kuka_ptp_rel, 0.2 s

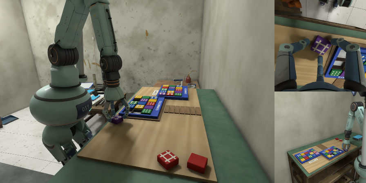R joints 17 26 136 11 12 -97, 302 -100 42, 0 0 -100, 36 93 0, 65, tips 0 -40 147, 35 20 146, -35 20 147. Torso joints 284. Base. Camera 600 -721 366, -27 92 -29, 96 27 -5

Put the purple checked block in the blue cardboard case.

PTP_REL {A1 -0.10, A2 0.82, A3 -0.10, A4 0.67, A5 -0.71, A6 -0.59}
GRIP(65.1)
